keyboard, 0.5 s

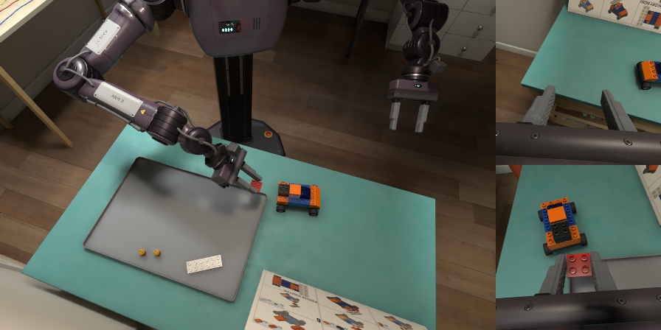R 20 698 355, 72 66 -24, -32 0 -95, 31. L 437 606 485, -9 64 -76, -99 -1 12, 60. Base. Camera 807, 0 86 51, 100 0 0

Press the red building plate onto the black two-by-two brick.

R> d76 f7 w5 q10 x11
